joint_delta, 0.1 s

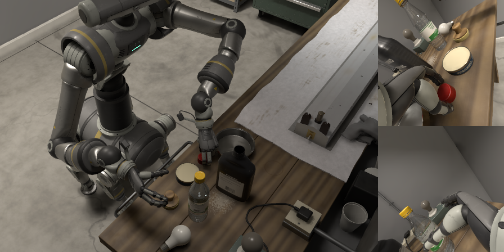R joints 23 35 16 118 33 -39 92, 666 -356 157, 78 61 -14, 62 -79 0, 81, tips 13 -10 103, 18 89 104, 3 90 105, -10 90 102, -23 87 86. L joints 118 13 -112 96 58 -46 63, 631 -109 23, 0 0 -100, -79 62 0, 50, tips 13 -8 104, 20 -70 105, 5 -71 105, -8 -34 56, -18 -32 50. Torso joints 177. Camera 1106 -824 1106, -41 54 -73, 79 61 1

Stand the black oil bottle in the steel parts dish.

Rt500500500i500501500m500500500r500500500l500501499 L494499499498492501503501t500499500i500500500m500500500r500500500l500500500
